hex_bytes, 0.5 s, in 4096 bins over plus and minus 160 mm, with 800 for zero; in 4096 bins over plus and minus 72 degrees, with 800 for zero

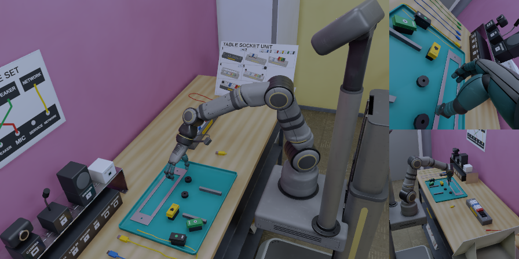R -135 810 929, -2 100 3, -74 1 -68, 60, tips 13 3 105, 18 75 105, 3 76 105. Base. Camera 900, -5 56 83, 100 10 0

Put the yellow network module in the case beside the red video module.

AFDC828BC7FB8276223FA800800800800800800800800800800800800
